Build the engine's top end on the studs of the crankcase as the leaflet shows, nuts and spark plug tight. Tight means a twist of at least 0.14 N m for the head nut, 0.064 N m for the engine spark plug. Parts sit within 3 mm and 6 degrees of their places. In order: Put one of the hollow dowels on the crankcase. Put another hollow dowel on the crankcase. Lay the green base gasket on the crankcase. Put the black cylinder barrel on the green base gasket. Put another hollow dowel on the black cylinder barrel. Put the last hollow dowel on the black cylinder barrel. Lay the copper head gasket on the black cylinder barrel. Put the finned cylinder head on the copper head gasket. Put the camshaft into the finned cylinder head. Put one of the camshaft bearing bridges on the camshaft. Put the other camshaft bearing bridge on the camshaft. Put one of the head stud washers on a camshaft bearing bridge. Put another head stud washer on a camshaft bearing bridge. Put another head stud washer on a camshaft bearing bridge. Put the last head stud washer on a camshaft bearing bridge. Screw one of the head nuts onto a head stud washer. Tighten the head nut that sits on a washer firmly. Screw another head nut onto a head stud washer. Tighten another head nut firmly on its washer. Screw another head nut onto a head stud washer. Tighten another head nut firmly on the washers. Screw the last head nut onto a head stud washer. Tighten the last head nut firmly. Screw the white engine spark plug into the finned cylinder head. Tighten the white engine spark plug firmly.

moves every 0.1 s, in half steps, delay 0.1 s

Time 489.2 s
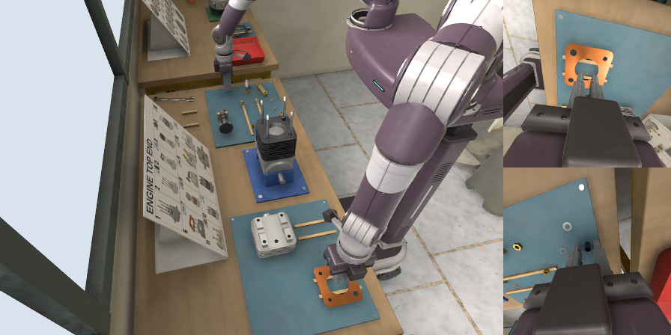C548 R473693535502600499488501599025e513582517 L550684326500600499402500479014e560559338

R502500501
R502498501501502502497
R502498501502502501496
R502498501500500500497
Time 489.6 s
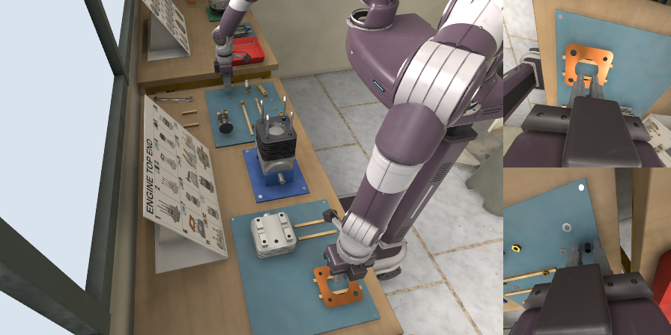C548 R473694535501600500489500599022e513582517 L550684326500600499402500479014e560559338

hold
R502498501500500500497
hold
R502498499500500500497
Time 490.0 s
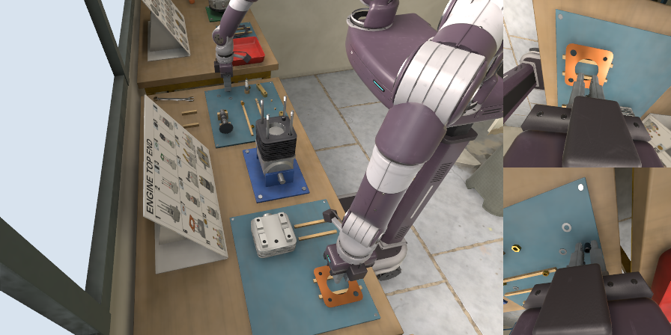C548 R473694535501600500489500599016e513582517 L550684326500600499402500479014e560559338

hold
R502498501500500500497
hold
hold
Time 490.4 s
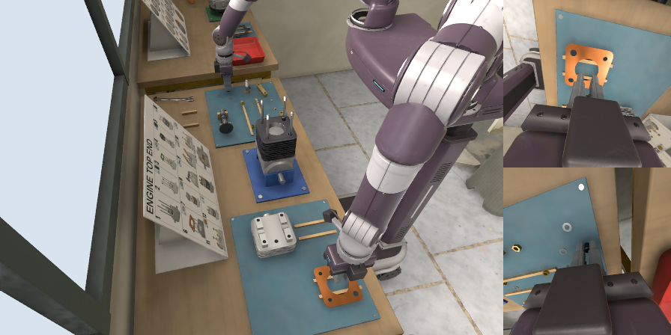C548 R473694535501600500489500599011e513582517 L550684326500600499402500479014e560559338

hold
R500492500
R502482499
R504468493
